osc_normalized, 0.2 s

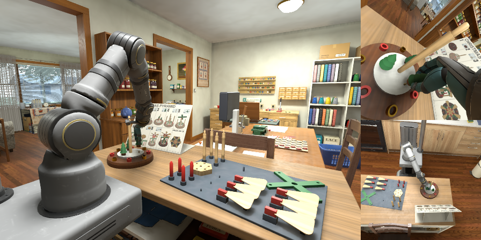R 494 244 940, 6 2 -100, 51 86 5, 20, tips 14 22 105, 19 55 105, 5 54 105. Base. Camera -141 -425 1190, 82 54 -16, 55 -83 0

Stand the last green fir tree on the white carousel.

[0.001, 0.002, -0.024, -0.006, -0.025, 0.000, 0.88, 0.000, 0.000, 0.000, 0.000, 0.000, 0.000, 0.000, 0.000, 0.000, 0.000, 0.000, 0.000]
